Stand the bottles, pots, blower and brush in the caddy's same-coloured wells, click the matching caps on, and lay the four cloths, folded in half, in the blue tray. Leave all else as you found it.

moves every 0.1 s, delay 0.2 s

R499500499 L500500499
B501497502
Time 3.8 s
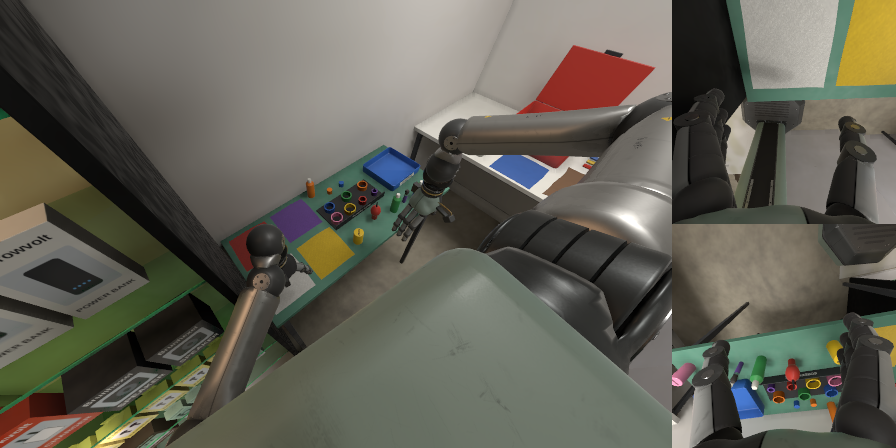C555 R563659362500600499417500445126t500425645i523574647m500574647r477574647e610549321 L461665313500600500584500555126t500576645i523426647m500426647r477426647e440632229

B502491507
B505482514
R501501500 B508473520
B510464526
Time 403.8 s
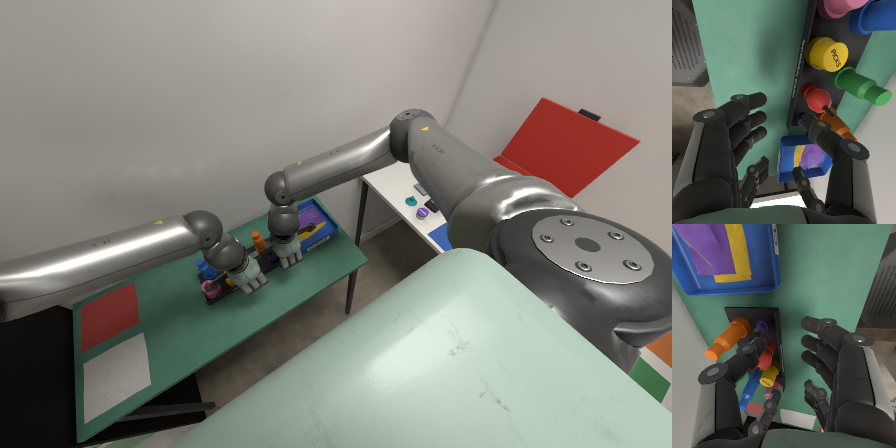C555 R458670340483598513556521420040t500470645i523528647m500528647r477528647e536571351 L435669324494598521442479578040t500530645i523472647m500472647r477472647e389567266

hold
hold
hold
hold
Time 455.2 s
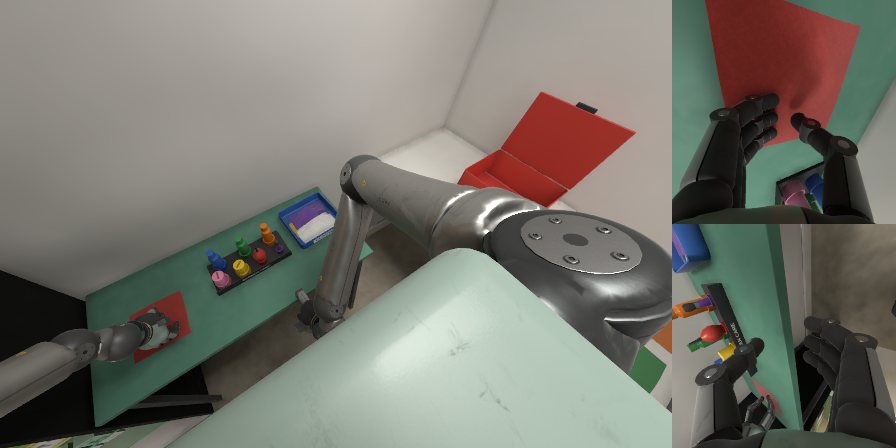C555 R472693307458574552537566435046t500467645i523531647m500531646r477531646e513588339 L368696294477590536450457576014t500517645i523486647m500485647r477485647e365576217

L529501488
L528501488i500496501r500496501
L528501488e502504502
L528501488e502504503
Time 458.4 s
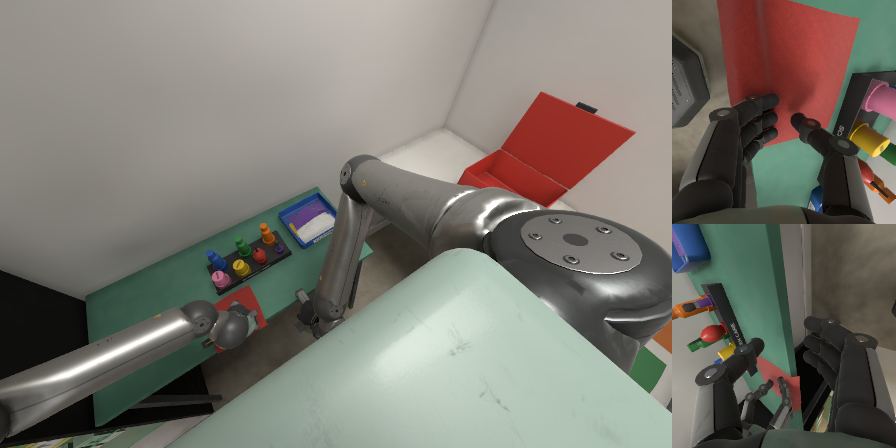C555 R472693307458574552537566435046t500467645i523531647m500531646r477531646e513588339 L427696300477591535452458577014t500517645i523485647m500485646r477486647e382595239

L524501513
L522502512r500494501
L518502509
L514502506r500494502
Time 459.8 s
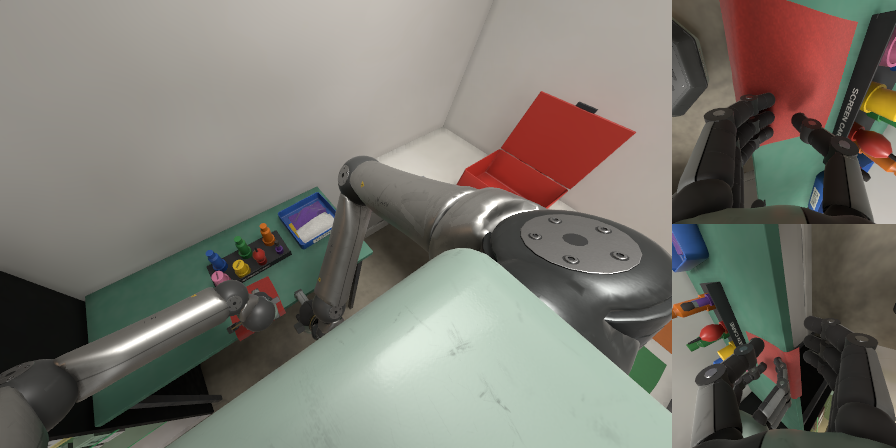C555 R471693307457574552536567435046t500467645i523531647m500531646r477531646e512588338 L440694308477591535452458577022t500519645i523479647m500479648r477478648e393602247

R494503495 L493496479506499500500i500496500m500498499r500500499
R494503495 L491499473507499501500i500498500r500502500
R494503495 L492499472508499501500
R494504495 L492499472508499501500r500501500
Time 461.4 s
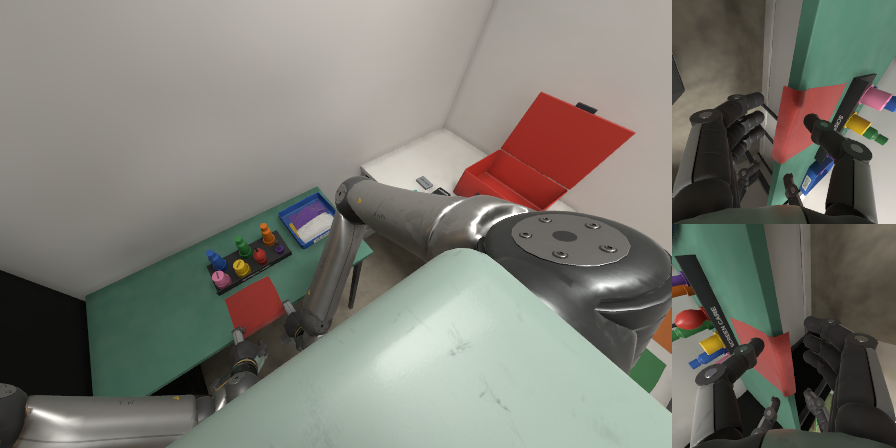C555 R462699301457574552536567435046t500467645i523531647m500531646r477531646e511596332 L433698283471577557451437561046t500533645i523469647m500469646r477469647e385599239

R494503496 L501502498501500501500
R494503496
R495503495500500501500
hold
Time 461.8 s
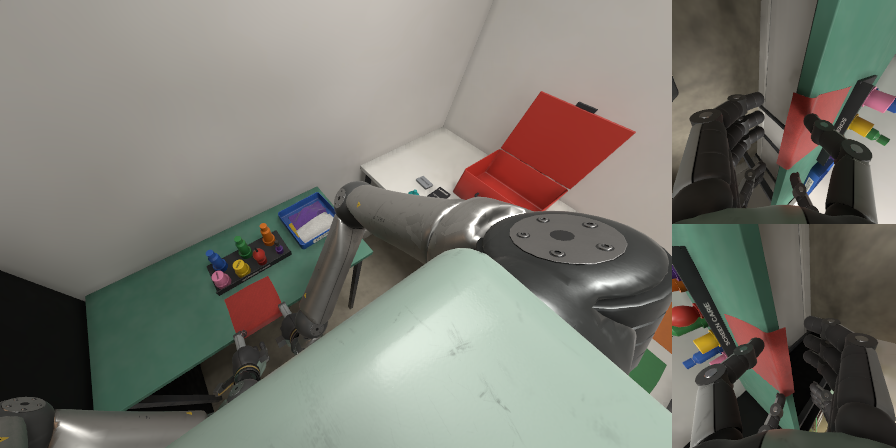C555 R458701300457574551536566434046t500467645i523531647m500531646r477531646e510598331 L432702282469574560453434558046t500533645i523469647m500469646r477469647e388605236

R500500499
hold
hold
R499500502t500498500i500502500m500502500r500502500 L499500502t500501500i500499500m500499500r500499500
R497500504 L496500505t500502500i500498500m500498500r500498500e494501486
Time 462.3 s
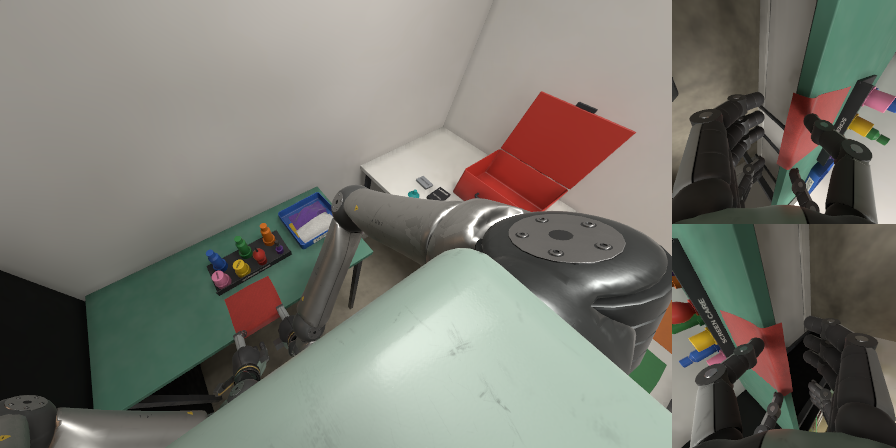C555 R457702298456574551535567434046t500467645i523531647m500531646r477531646e509599329 L432702282469574560453433558046t500533645i523469647m500469646r477469647e389605236

R494501507t500495500i500505500m500505500r500505500 L495501507t500505500i500495500m500495500r500495500e493502482
R493502508t500495500i500505500m500505500r500505500 L494501508t500505500i500494500m500494500r500495500e493501484
R493502510 L493501510e494501485
R493501510 L492500511t500503500e494501485
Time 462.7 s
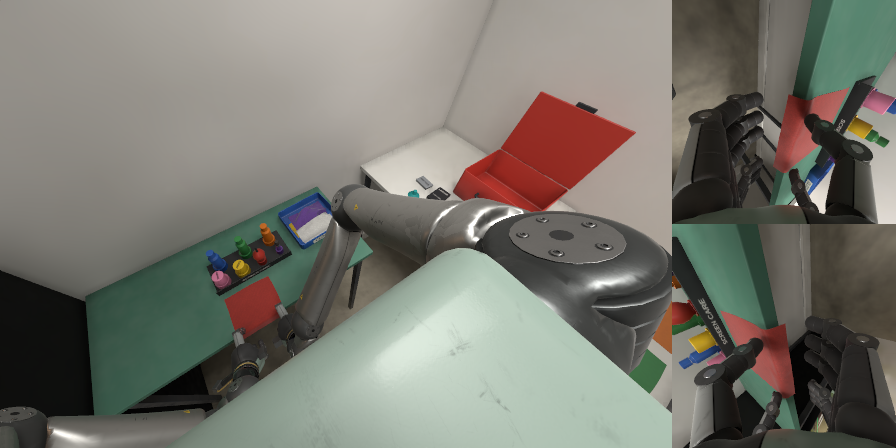C555 R455702300456574551535567434050t500466645i523533647m500533646r477533646e508599329 L431702284469574560453434558049t500534645i523467647m500468646r477467647e387606232

R493500510 L494500510i500499500m500499500e495501487
R494500510 L494499509r500499500e496501489
R494499510 L495499508e497501489
R495499508 L496499507e498501490
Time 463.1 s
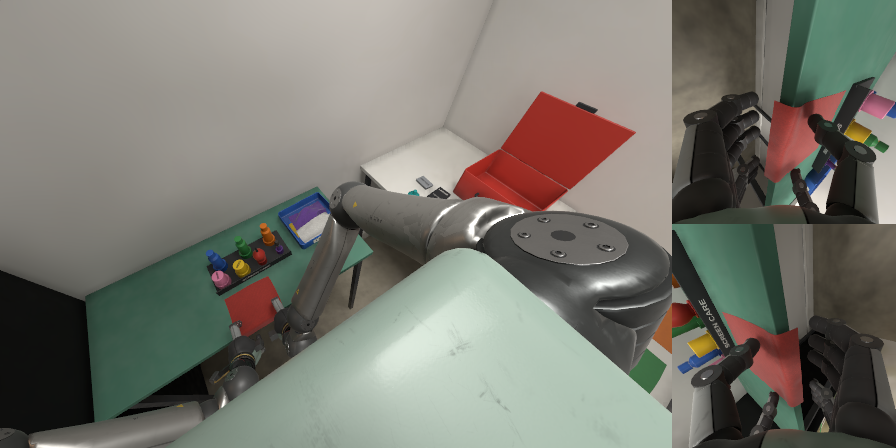C555 R452703305456574551535567434057t500462645i523537647m500537646r477536646e508597330 L427703289469574560453433558057t500538645i523463647m500463646r477464647e385606227

R497498505 L497498505
R499498503 L498497503
R500496501 L500496501
R501494499 L502496500
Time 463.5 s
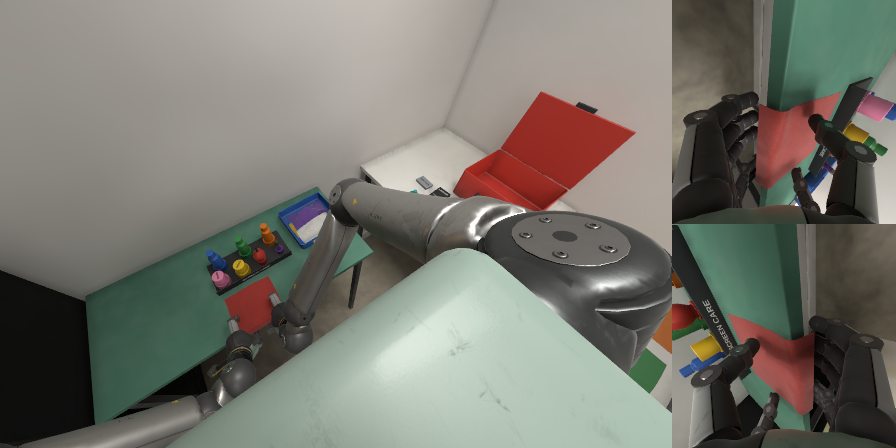C555 R449703308456574551535567434057t500462645i523537647m500537646r477536646e508596331 L425703292469574560453434558057t500538645i523463647m500463646r477463647e384607223

R502494498 L503496498
R503495496t500502500i500498500m500498500 L504495496t500498500i500502500m500502500r500502500
R504494495i500499500m500499500 L504494495i500501500m500501500r500501500
R504494495t500505500i500497500m500497500r500497500 L504495495t500494499i500503500m500503500r500503500e500502494
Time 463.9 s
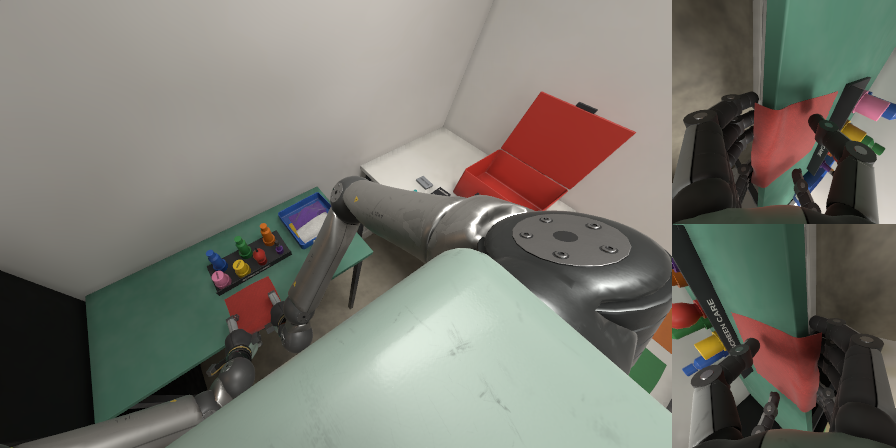C555 R449701308457574551535566434058t500462645i523537647m500537646r477539647e508595332 L425701292469574560453434558057t500538645i523463647m500463646r477463647e384606223

R503494496t500509499i500495499m500496500r500495500 L503494496t500497500e500504491
R503494495t500501500i500499500m500499500r500499500 L503494496t500495500i500505500m500505500r500505500e500503493
R504495495t500502500i500496500m500496500r500497500 L504495495t500495500i500505500m500505500r500505500e501502495
R504496495t500504500i500495500m500495500r500495500 L504496494i500505500m500505500r500505500e502503495
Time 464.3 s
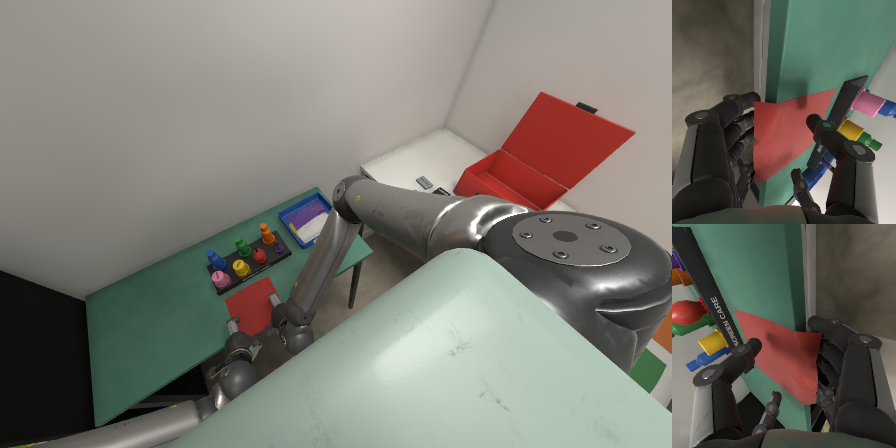C555 R451699306456574551535567434052t500466645i523534647m500535646r477536647e510595332 L426699291469574560453434558052t500535645i523465647m500465647r477465647e383607222

R505497494i500495500 L505496494t500495500i500505500m500505500r500505500e502504495
R505498493t500504500i500495500m500495500r500494500 L505497494t500495500i500505500m500505500r500505500e502504495
R504499495t500504500i500495500m500495500r500495500 L504499496t500495500i500505500m500505500r500505500e502503497
R502501497t500504500i500495500m500495500r500495500 L503501497t500495500i500505500m500505500r500505500
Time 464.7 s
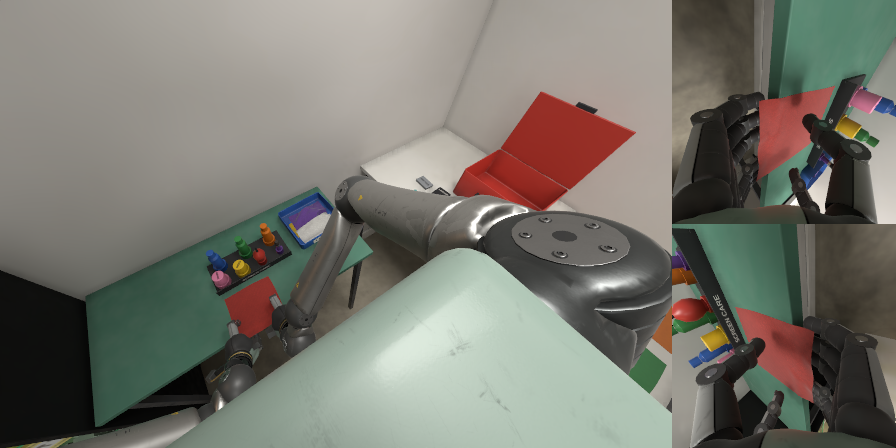C555 R452697304456574551535566434043t500469645i523530647m500530646r477532647e511596333 L428697289469574560453434558043t500531645i523470647m500470647r477471647e384608220

R502502497t500504500i500495500m500495500r500495500 L503501498t500495500i500505500m500505500r500505500
Rt500504500i500495500m500495500r500495500 L503501498t500495500i500505500m500505500r500505500
R502501498t500504500i500495500m500495500r500495500 L503501498t500495500i500505500m500505500r500505500
R502502498t500505500i500495500m500495500r500495500 L503502497t500495500i500505500m500505500r500505500e502504493
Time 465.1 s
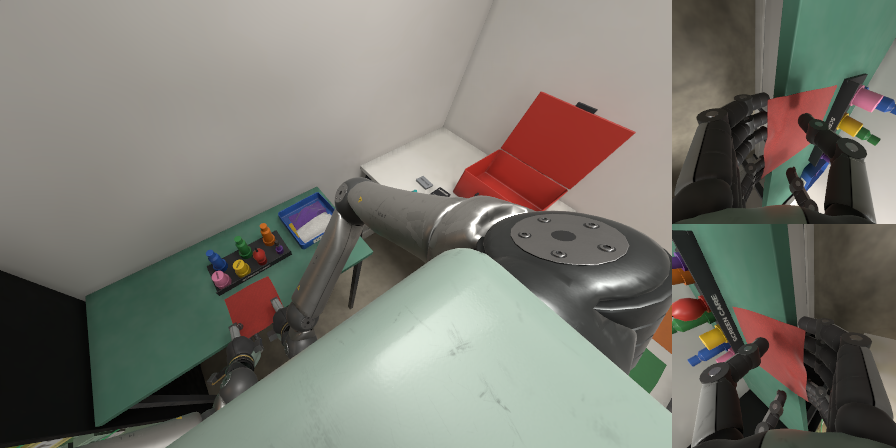C555 R453698303456574551535567434034t500473644i523524647m500525646r477526647e511597332 L429698287469574560453434558031t500525645i523476647m500476647r477476647e385609219

R502502497i500495500m500495500r500495500 L503502497t500496500i500505500m500505500r500505500
R502501497t500505500i500495500m500495500r500495500 L502501497t500496500i500505500m500505500r500505500
R502501497i500495500m500495500r500495500 L502501498t500496500i500505500m500505500r500505500
R502501498t500504501i500495500m500495500r500495500 L502502498t500496500i500505500m500505500r500505500
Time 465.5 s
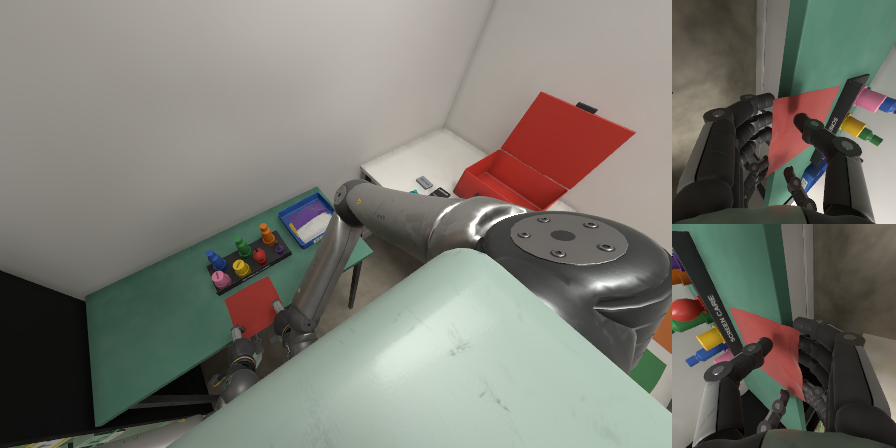C555 R453699302456574551535567434024t500478644i523519647m500520646r477520647e510597331 L429699286469574560453434558021t500520645i523482647m500482647r477482647e386611218

R502502498t500504501i500495500m500495500r500495500 L503502497t500496500i500505500m500505500r500505500
R502502497t500504500i500495500m500495500r500495500 L503501497t500496500i500505500m500505500r500505500
Rt500505500i500495500m500495500r500495500 L503500498t500496500i500505500m500505500r500505500
Rt500505500i500495500m500495500r500495500 L502500499t500496500i500505500m500505500r500505500
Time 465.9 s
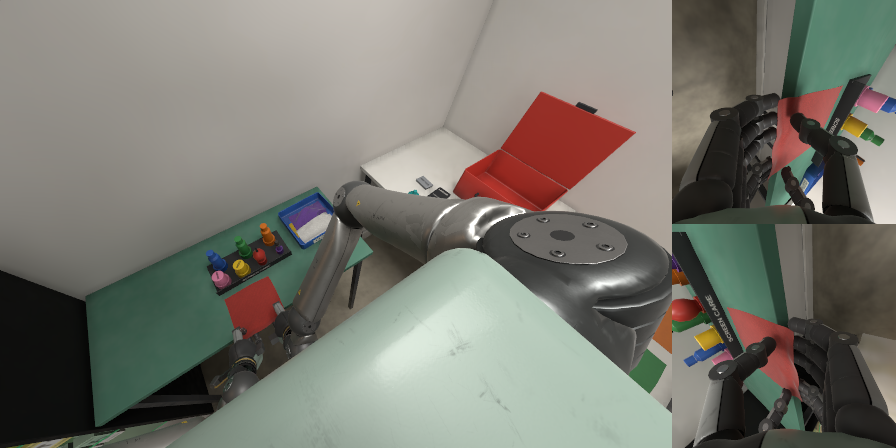C555 R454700301456574551535567434015t500482645i523514647m500515646r477516647e510598331 L430700286469574560453433558012t500516645i523486647m500486647r477487647e387611218

R501500499t500505500i500495500m500495500r500495500 Lt500496500i500505500m500505500r500506500
Rt500505500i500495500m500495500r500495500 Lt500496500i500505500m500505500r500506500
Rt500505500i500495500m500495500r500494500 Lt500496500i500505500m500505500r500506500
Rt500505500i500495500m500495500r500494500 Lt500495500i500506500m500506500r500505500
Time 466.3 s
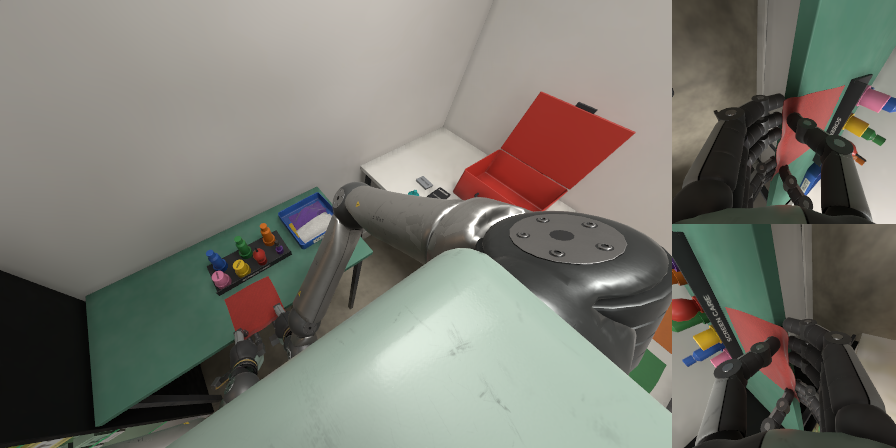C555 R454700300456574551535567434004t500487645i523508647m500509647r477509647e509598330 L430700285469574560453433558001t500512645i523493647m500493647r477493647e387612218

Rt500506500i500495500m500494500r500494500
Rt500507499 Lt500498499i500501499m500503498
Rt500504498i500499499m500496498r500499499 Lt500494497i500502498m500506497r500503498
Rt500508497i500497499m500493497r500497499 Lt500490496i500504498m500508496r500505498
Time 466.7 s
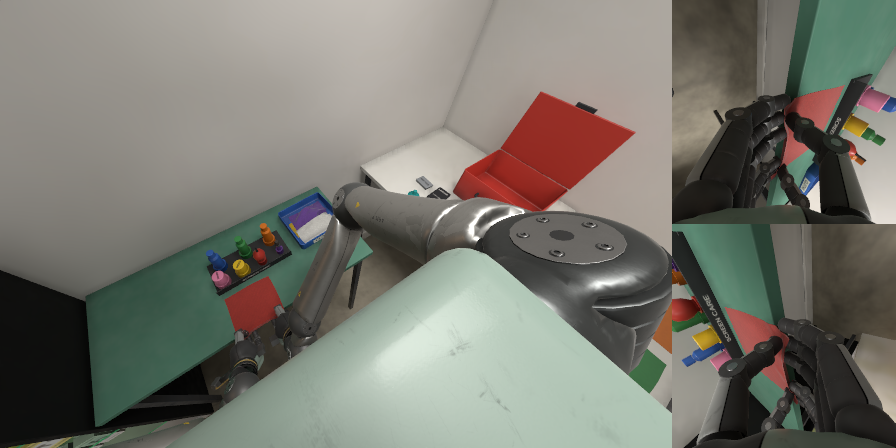C555 R454700300456574551535567434000t500490646i523502647m500507648r477503647e509598330 L430700285469574560453433558000t500511646i523498647m500494649r477499647e387612218

Rt500511495i500496498m500491496r500495498 Lt500489495m500509496
R501499500t500513494i500495498m500490496
Lr500502499
hold
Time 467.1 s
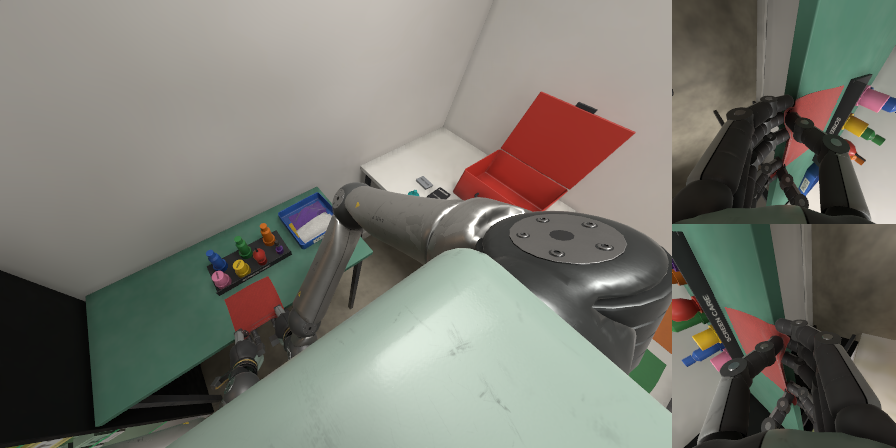C555 R454700300456574551535567434000t500491646i523499646m500507648r477500646e509598330 L430700285469574560453433558000t500510645i523502645m500494648r477502646e387612218

hold
R500496501499500499500t500511495 L500497501499500499500
R498493504497499498500 L498493503498500498500t500490496m500510496
R497489506495499498500 L497488506496501497500
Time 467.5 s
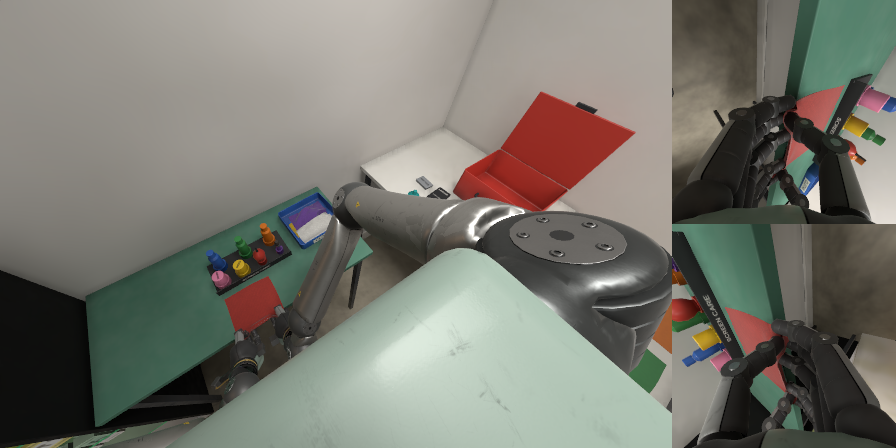C555 R454700301457574551535566434000t500492646i523496644m500507648r477498645e509598330 L430700285469574560453434558000t500509645i523503645m500493648r477504645e387612218

R496486508494499497500 L497485507495501496500
R496484508494499497500 L496484508494501495500
R496484508494499497500 L497484507494501495500
R496484509494499497500 L497483507494501495500
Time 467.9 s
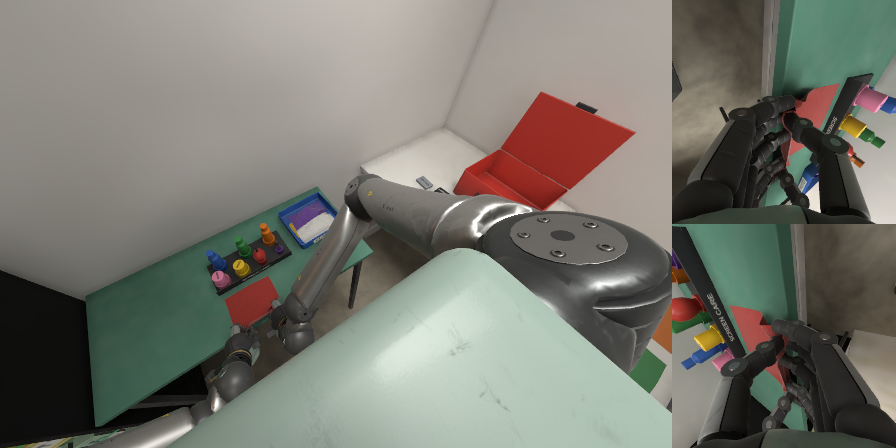C555 R452695303459580545539560430000t500492646i523496644m500507648r477498645e516596335 L429695288474579555450440563000t500508645i523503645m500493648r477504645e383608214

R496483509494499497500 L497483508495501495500
R496483509494500497500 L497483508495501496500
R497482510495500497500 L497483509495501497500
R498480511496499497500 L497480510495502497500
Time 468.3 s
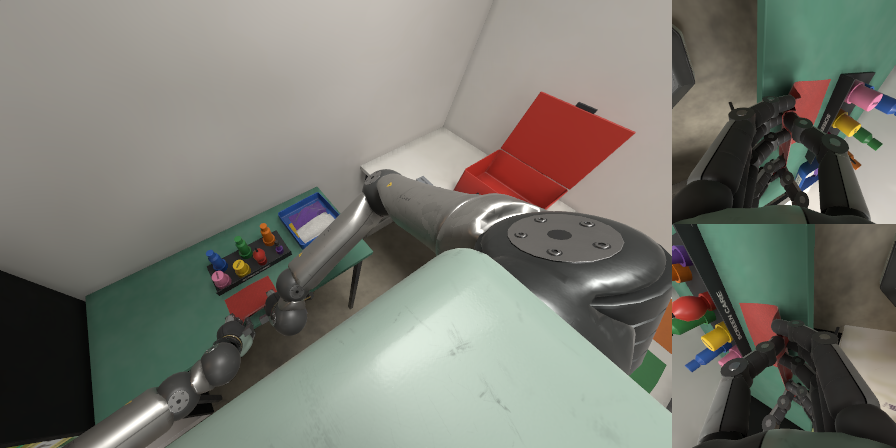C555 R450688307462585537542551425000t500492646i523496644m500507648r477497645e526597338 L427688292480585549447449568000t500508645i523503645m500493649r477504645e380606203

R498477512495499497500 L498477512495502496500
R498476513495500497500e502491507 L498476513495501496500
R498476513495500497500e498486508 L497477512495500497500e519517528
R498475513495499497500 L497476513495501497500e507504541
